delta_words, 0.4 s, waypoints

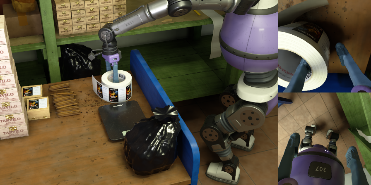R 253 747 1994, 0 100 0, 46 0 89, 100. L -111 989 1513, 6 99 -11, -46 12 88, 49. Camera 1044, 0 58 82, 100 -1 0

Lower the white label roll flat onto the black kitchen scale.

R right 0 L left 1 up 1 away 1 tipaway 0 close 49
